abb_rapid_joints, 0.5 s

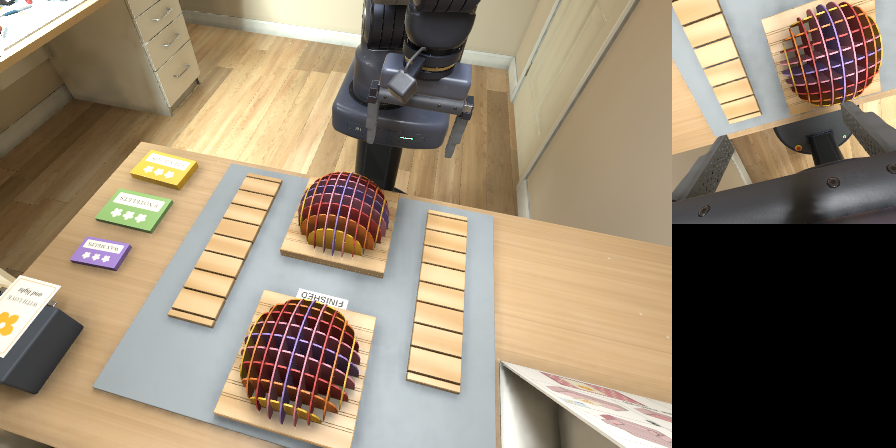R joints -14 17 94 0 69 14, 428 93 1081, -1 0 -100, 1 -100 0, 110. Torso joints 542. Base. Camera 879 85 1441, -59 -14 -80, -25 97 2
MoveAbsJ [-14.1,17.1,94.1,0.0,69.2,13.7], vmax, fine, tool0;
g_MoveTo 109.9;
Set_torso [542.0];
Set_base [0.0,0.0,0.0];

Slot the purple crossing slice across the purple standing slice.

MoveAbsJ [-14.0,17.1,94.3,0.0,68.9,13.6], vmax, fine, tool0;
Set_base [-0.1,-0.1,0.0];
